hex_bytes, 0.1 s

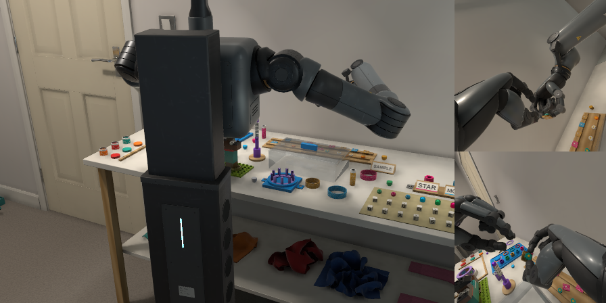R 283 496 1671, -83 55 8, -1 -15 99, 6, tips 17 29 108, 25 60 110, 6 44 66, -13 41 58. L 252 434 1657, 57 75 33, -71 65 -26, 9, tips 17 -28 123, 25 -64 125, 6 -44 74, -13 -40 66. Base. Camera 725, -1 38 93, 100 3 0

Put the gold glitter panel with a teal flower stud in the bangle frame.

8067F77FD7FD805813FFF80080080080080080080080080080080080080F80480D800800800E5C800800800800800800800800800800800800800800800
